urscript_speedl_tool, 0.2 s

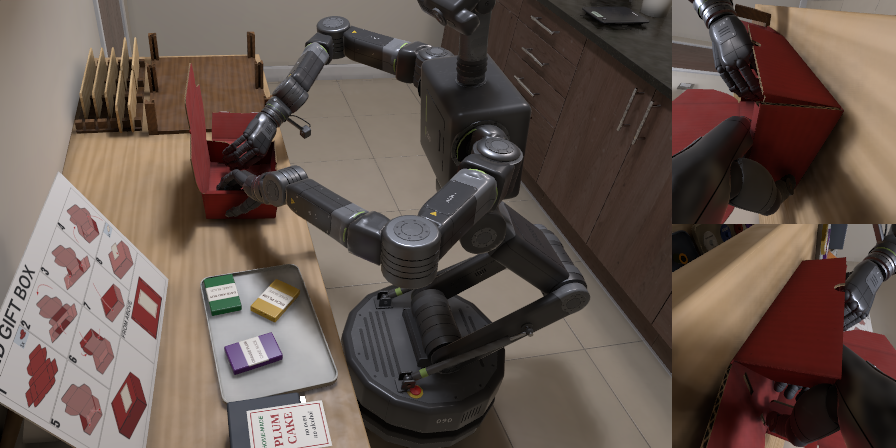R -196 830 1234, -79 61 -9, 12 0 -99, 22, tips 15 25 125, 21 62 126, 4 62 125, -12 62 121, -27 64 109. L -176 827 1036, -65 76 -2, 13 8 -99, 5, tips 14 -41 122, 20 -61 123, 4 -61 125, -13 -62 121, -28 -63 110. Base. Camera 853, 5 63 77, 100 -7 0

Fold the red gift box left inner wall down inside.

speedl(in_tool([0.000, 0.000, 0.000, 0.00, 0.00, 0.00]), a=5) # right
rq_move(203) # right
set_thumb([-0.002, 0.006, 0.004]) # right
set_index([0.000, 0.000, 0.000]) # right
set_middle([0.000, 0.000, 0.000]) # right
set_ring([0.000, 0.000, 0.000]) # right
set_little([0.000, 0.000, 0.000]) # right
speedl(in_tool([-0.002, 0.006, -0.002, 0.04, 0.02, -0.05]), a=5) # left
rq_move(255) # left
set_thumb([-0.001, -0.005, -0.002]) # left
set_index([0.000, 0.000, 0.000]) # left
set_middle([0.001, 0.005, -0.001]) # left
set_ring([0.002, 0.005, -0.002]) # left
set_little([-0.001, 0.008, -0.005]) # left
set_base([0.000, 0.000, 0.00])
